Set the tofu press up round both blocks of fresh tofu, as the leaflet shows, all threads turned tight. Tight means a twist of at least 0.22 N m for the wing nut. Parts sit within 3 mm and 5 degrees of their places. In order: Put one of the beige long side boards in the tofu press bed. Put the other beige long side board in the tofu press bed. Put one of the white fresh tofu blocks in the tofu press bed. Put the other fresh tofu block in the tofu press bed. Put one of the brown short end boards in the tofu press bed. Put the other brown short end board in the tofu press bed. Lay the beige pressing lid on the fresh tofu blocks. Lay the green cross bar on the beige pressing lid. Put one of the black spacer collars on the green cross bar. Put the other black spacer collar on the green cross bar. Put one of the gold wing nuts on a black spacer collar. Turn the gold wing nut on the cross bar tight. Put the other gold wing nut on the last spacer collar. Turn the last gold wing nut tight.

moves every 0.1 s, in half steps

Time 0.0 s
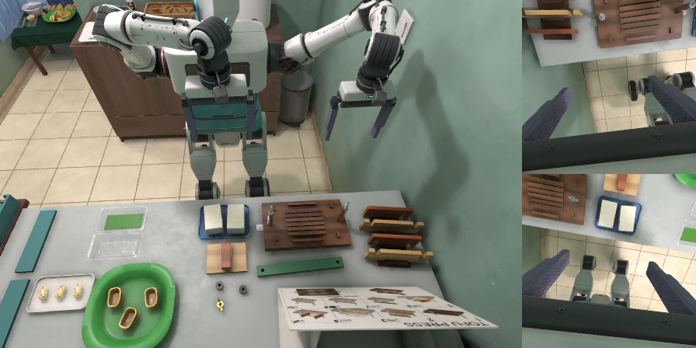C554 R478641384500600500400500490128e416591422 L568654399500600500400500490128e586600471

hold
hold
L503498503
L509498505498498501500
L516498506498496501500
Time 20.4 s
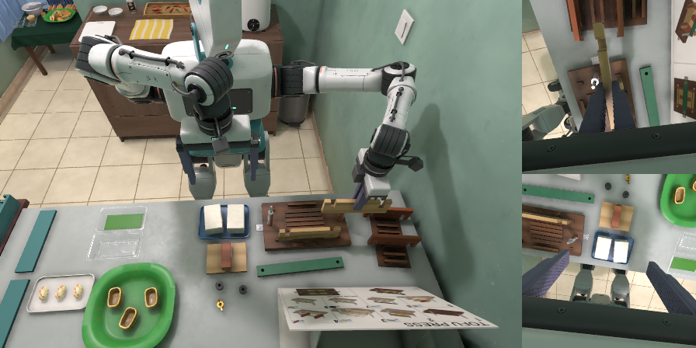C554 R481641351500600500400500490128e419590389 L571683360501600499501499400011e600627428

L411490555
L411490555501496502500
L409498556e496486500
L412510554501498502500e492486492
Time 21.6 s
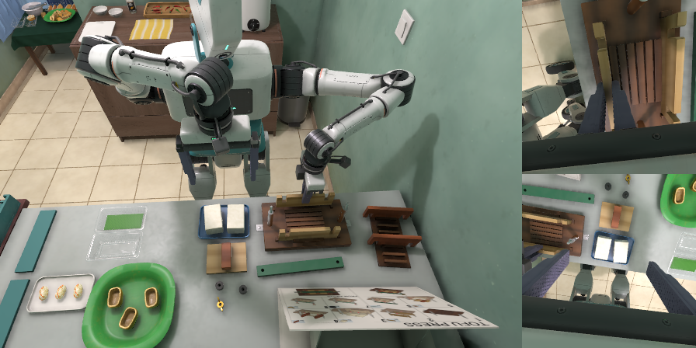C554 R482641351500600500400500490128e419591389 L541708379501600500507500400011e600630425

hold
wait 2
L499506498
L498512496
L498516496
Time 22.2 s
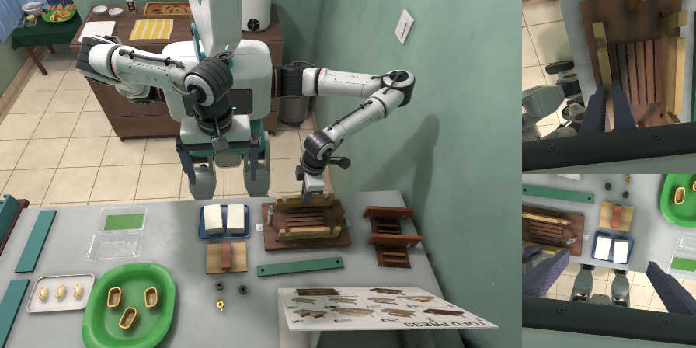C554 R481641351500600500400500491128e419591389 L541709378500600500507500400011e600631424

L499518498e498498496
L500518500
L500514500
L500510500
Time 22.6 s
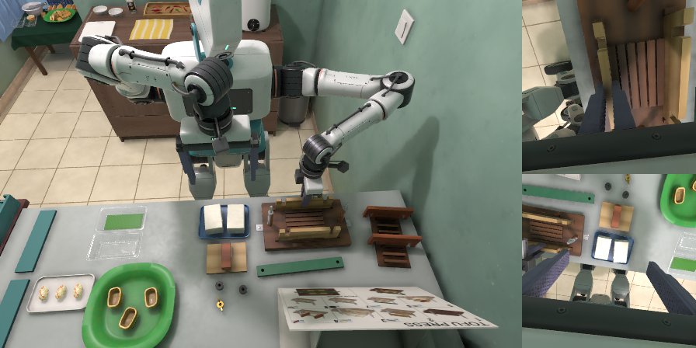C554 R481641351500600500400500491128e419591389 L541713378500600500507500400011e599631423

hold
hold
R471506509 L500500500500500500513
R442510517 L500496500
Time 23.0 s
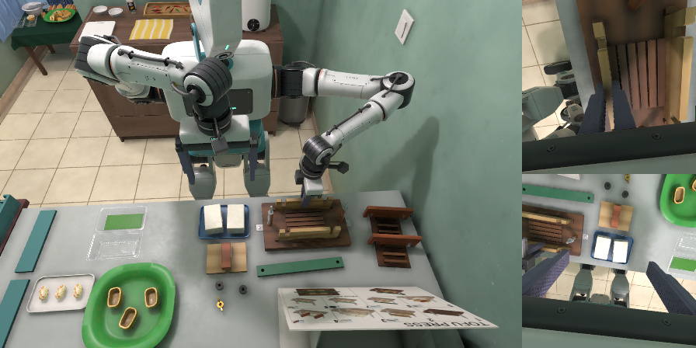C554 R479642351500600500400500490128e416590389 L541713378500600500507500400011e599631423

R418512523 L498474501
R409516527e402490520 L500448500500502500540
R404516530e400494527 L500438500500514500537
R404516530e403502528 L498436501500528500500
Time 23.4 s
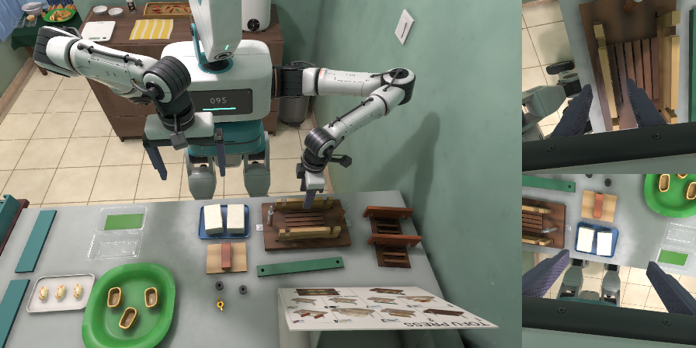C554 R460645357500600499400500491128e395588393 L541704378500600500503500400061e599629425

R403516528e406510529 L496436500500534500500
R403516528e409516532 L492438497502536499500
R403518528e412524533 L481446496502536499500
R403518528e415528536 L468454492500536500500
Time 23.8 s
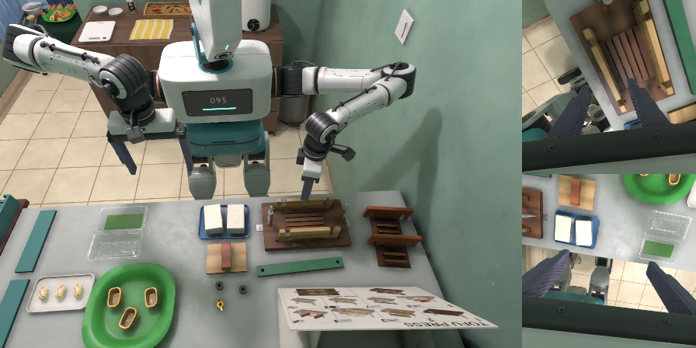C554 R442648362501600499400501490128e374592400 L540692378500600500480500402061e598624424

R406516529e420532538 L455472492500536500500
R413514526e429536536 L445490489500536500500
R428512521e444534531 L441508489500536500500
R446510515 L442518488500534500500
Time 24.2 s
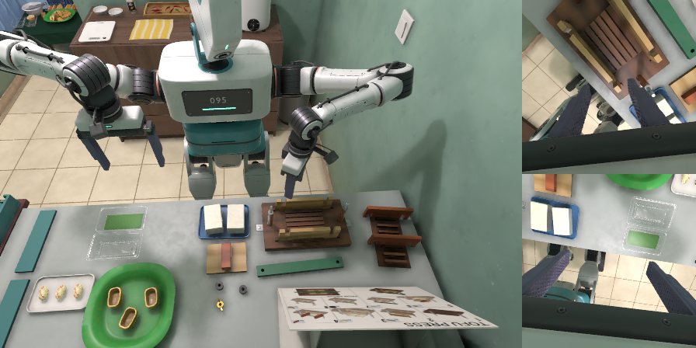C554 R420652368501600500400501490128e358600408 L527688376500600500451500413061e591619415

R471506509 L442524488500534500500
R490502502 L442524488501536502500
L445524489501536502500
L445526489498536501500e459498457
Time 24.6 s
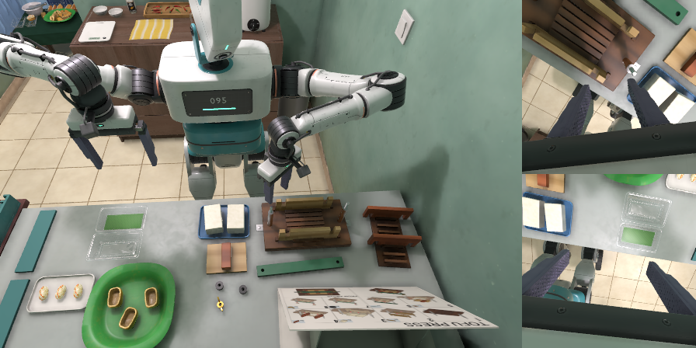C554 R417653370500600500400500490128e355602410 L515693373500600501429501429061e583619404

L445526489498536501500e455498459
L443524490500534500500
L443524490501534502500
L444524488499536503500
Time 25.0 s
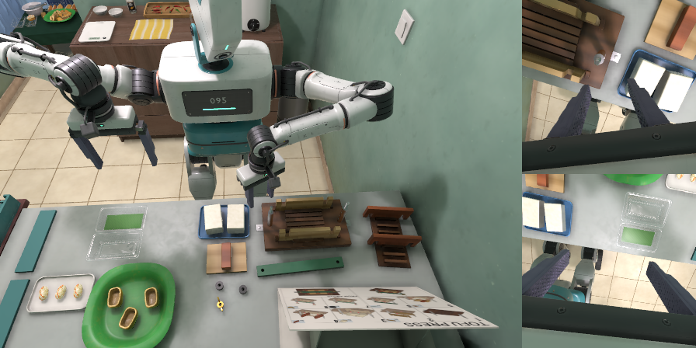C554 R417653370500600500400500491128e355602410 L503698371500600500413500451061e573619395

L445526489498536501500
L445526489500536500500
L447530489500534500500
L449534490500534500500
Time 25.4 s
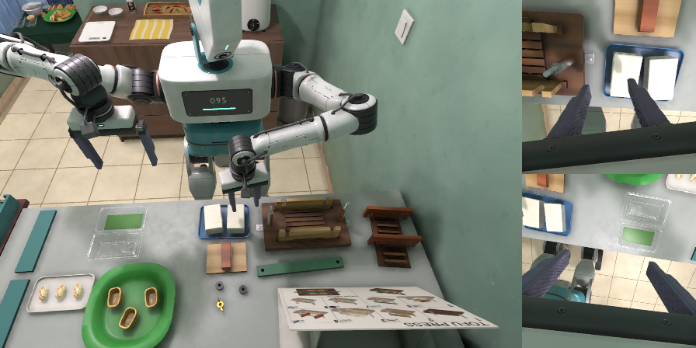C554 R417653370500600500400500491128e355602410 L491704368501600500403501476061e562623387

L459538492498534501500
L470538496499530503500e471514484
L484524498501516502500e483506492
Le497504497
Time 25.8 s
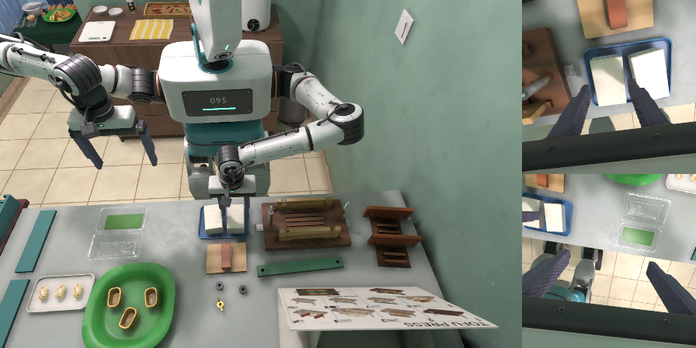C554 R417653370500600500400500491128e355602410 L484712367500600500400500496061e555626383

L500500500498500501500
hold
L500500500500500500500
hold
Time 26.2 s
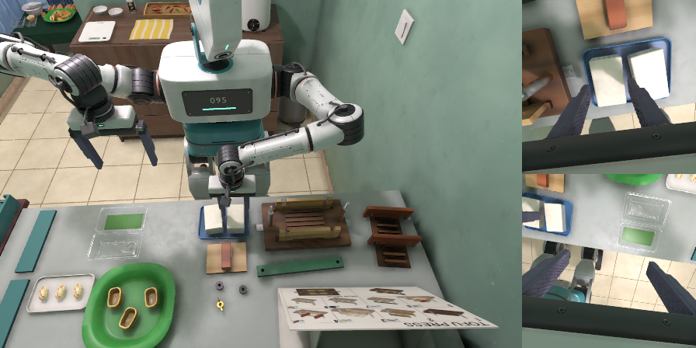C554 R417653370500600500400500490128e355602410 L484712367500600500400500496061e555627383

L500502500
L501518497
L501534497500498500500
R500500500 L499542498
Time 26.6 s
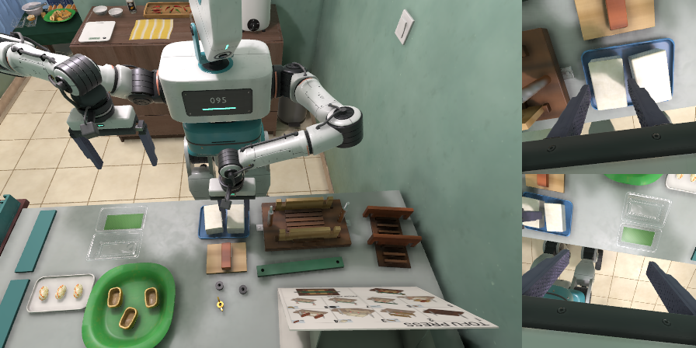C554 R417653370500600500400500491128e355602410 L484715367500600500400500496061e555629382

L500544500
L500538500
L500528500
L500516500
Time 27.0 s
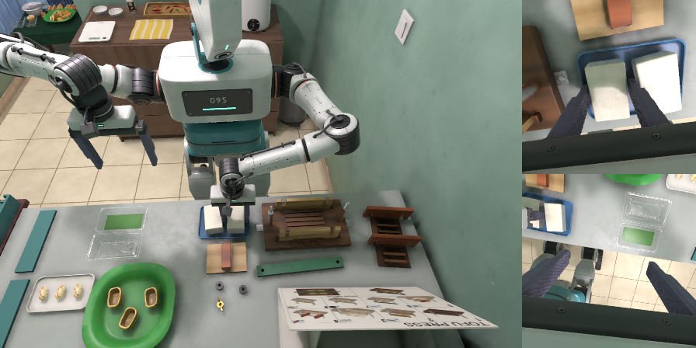C554 R417653370500600500400500491128e355602410 L484724367500600500400500495061e554633381

hold
hold
L500498500500500500497
hold
L500500500
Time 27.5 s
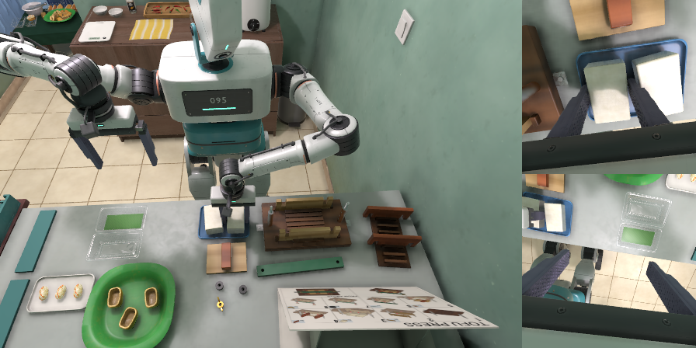C554 R417653370500600500400500491128e355602410 L484724367500600500400500495060e554634381

L500500500500500500496
L500500500500500500497
hold
L500500500500500500497
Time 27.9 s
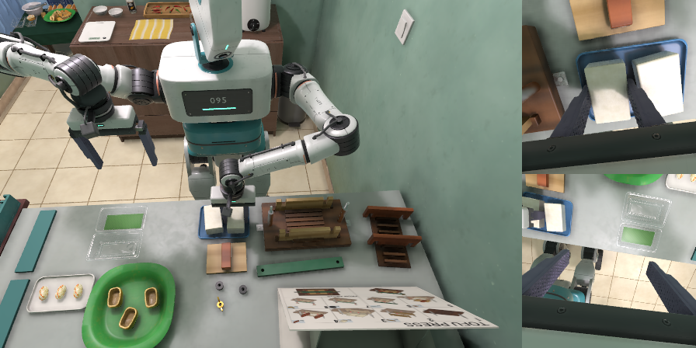C554 R417653370500600500400500491128e355602410 L484724367500600500400500495055e554634381

hold
hold
L500500500500500500497
hold
hold
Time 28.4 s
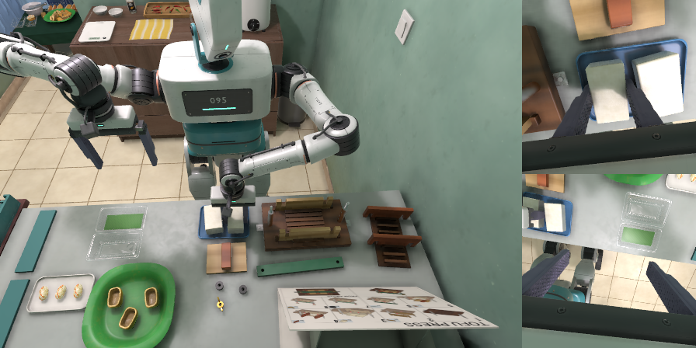C554 R417653370500600500400500491128e355602410 L484724367500600500400500495051e554634381

L500500500500500500497
hold
hold
L500500500500500500497
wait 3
L500474500
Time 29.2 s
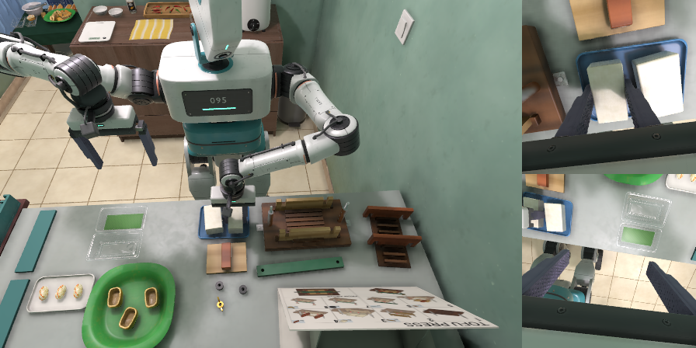C554 R417653370500600500400500491128e355602410 L484724367500600500400500495048e554634381

L500444500500500500497
L499418498500500500496e506454513
L500404500500500500508e505446517
L500398500500500500508
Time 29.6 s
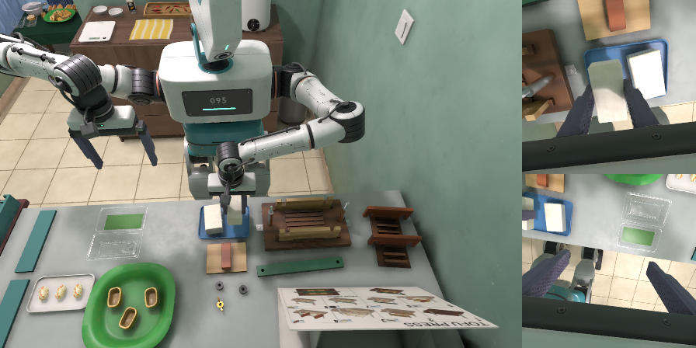C554 R417653370500600500400500491128e355602410 L484705367500600500400500495046e556625383

L503398501
L510400498
L522408499
L553434496500498500500e542474531
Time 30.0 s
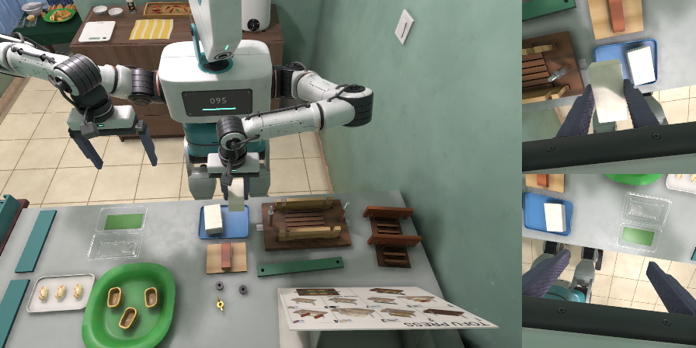C554 R417653370500600500400500491128e355602410 L486687367500600500400500495046e559617388

L584462493e565490539
L600482493e576506543
L602494494e575516546
L602500494501498497500e571520547
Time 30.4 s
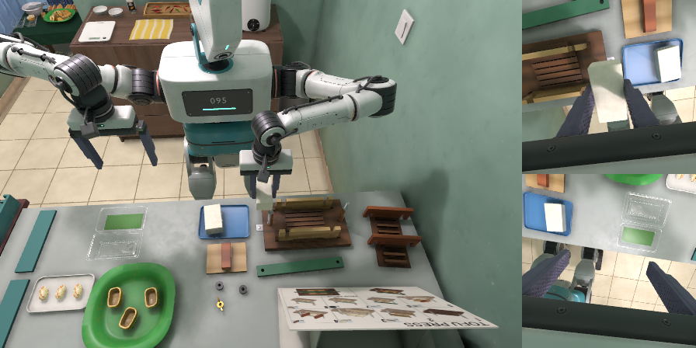C554 R417653370500600500400500491128e355602410 L509682365499600500400499494046e575617398

L602504494e566522550
L600516493e561526549
L592532494e553532546
L571554497499498498500e542536536
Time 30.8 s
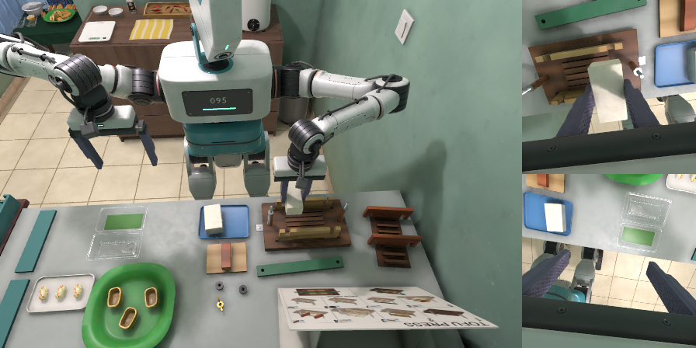C554 R417653370500600500400500491128e355602410 L530687364500600500400500493046e588623408

L547570497e529538522
L523568498e514530507
L509556500e507522501
L502530499500500500500e502510499
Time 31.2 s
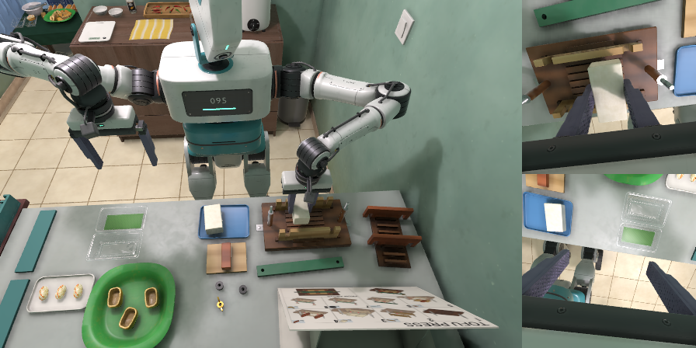C554 R417653370500600500400500491128e355602410 L534701364500600500400500493046e592630411

hold
L500498500
hold
hold
hold
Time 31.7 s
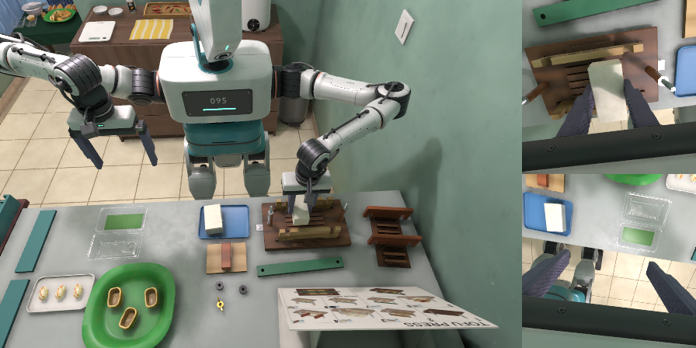C554 R417653370500600500400500491128e355602410 L534701364500600500400500493046e593631411

L500506500
L500514500500498500500
L500518500
L500518500
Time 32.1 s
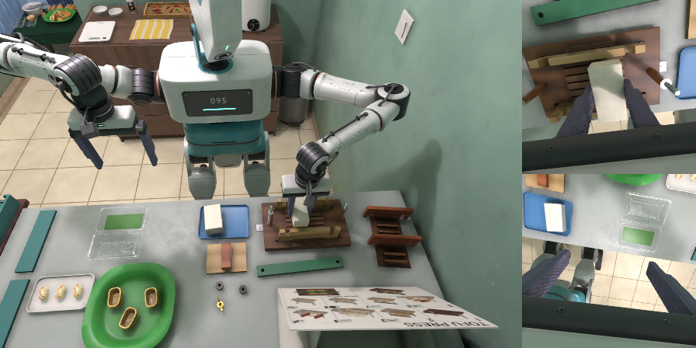C554 R417653370500600500400500491128e355602410 L534704364500600500400500492046e593632411

L500524500
L500532500
L500540500
L500542500
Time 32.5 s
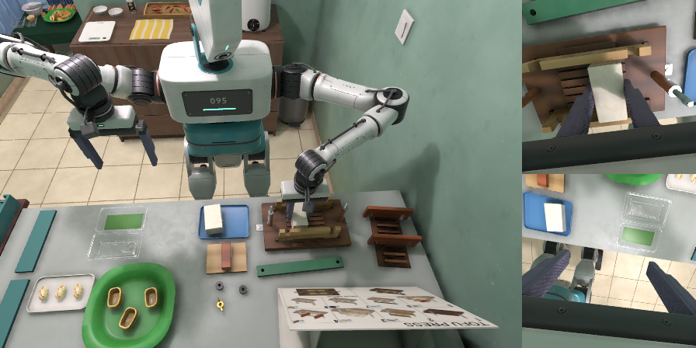C554 R417653370500600500400500491128e355602410 L535712364500600500400500492046e593635410

L498538501
L498528501
L500514500
L500504500
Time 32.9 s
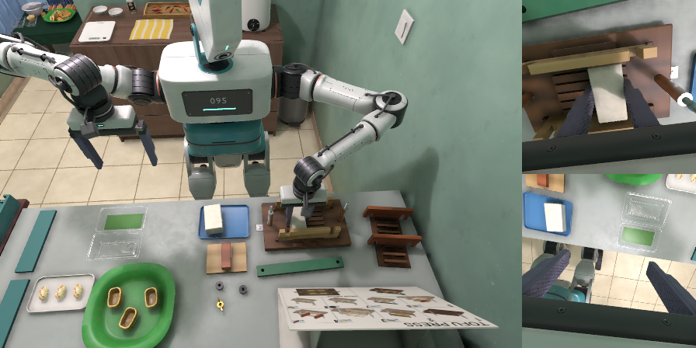C554 R417653370500600500400500491128e355602410 L534717364500600500400500492046e593637409

hold
hold
R474500516 L500502500500500500515
R445500533 L500498500
R426500546 L500474500
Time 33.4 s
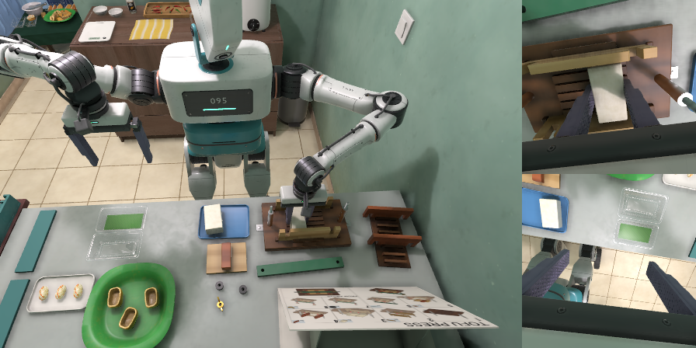C554 R411653373500600500400500491128e350606413 L534717364500600500400500492046e593637409

R423500549e445564538 L500446500500500500528e501474506
R432498543 L497420499e499464507
R447500532 L494408501500498500500e493462503
R471500517 L474408501e483460492
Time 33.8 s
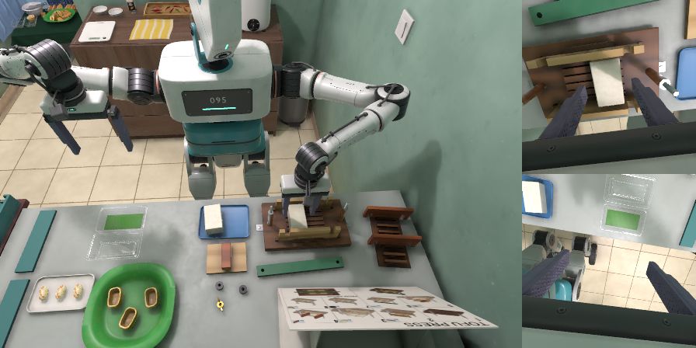C554 R396653382501600499400501490128e340618421 L534701364500600500400500491074e592631411

L451420502502498499500e470458476
L426450502502496499500e455464459
L408478504e444472448
L397500504500496500500e435480441
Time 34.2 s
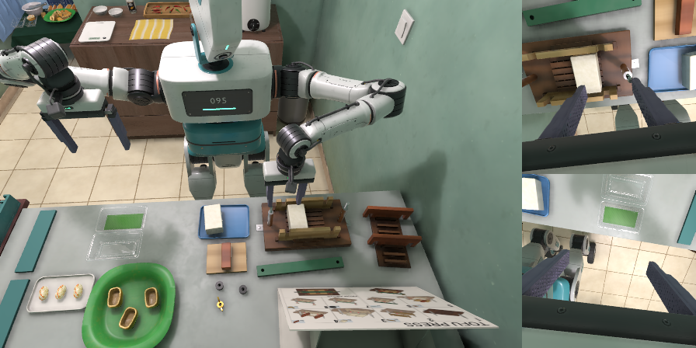C554 R395653383500600500400500490128e340619421 L522690364500600500401500489074e583623403

L397512504e431486443
L397516504501496502500e425490446
L397516504e422490452
L397514504499498503500
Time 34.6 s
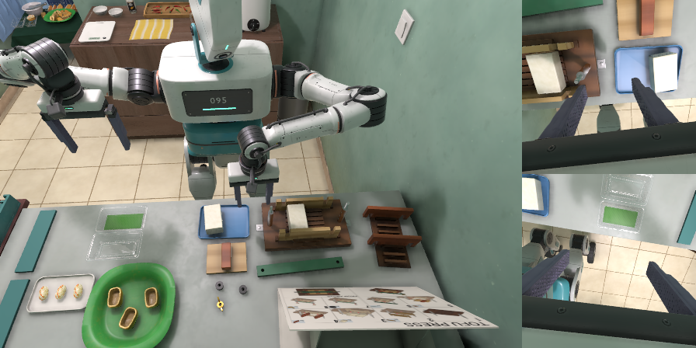C554 R395653383500600500400500491128e340619421 L496692365500600501401501487074e566620390

L399516503498496501500
L399522503
L404532505501498502500
L418548503499496503500
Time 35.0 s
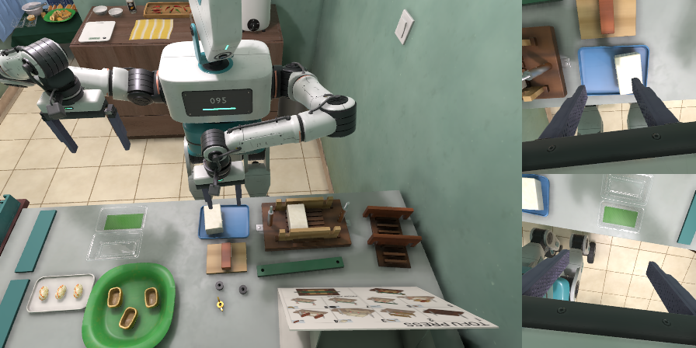C554 R395653383500600500400500491128e340619421 L474697366501600501401501484074e547621382

L439564501e441526480
L465566500e466526487
L485554500501498502500e485524491
L496530502
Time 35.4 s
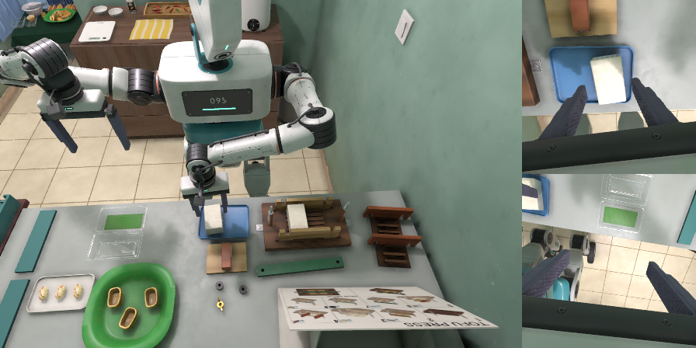C554 R395653383500600500400500490128e340619421 L465710366500600501402500482074e537627379

L500510500
hold
hold
L500518500498500501500
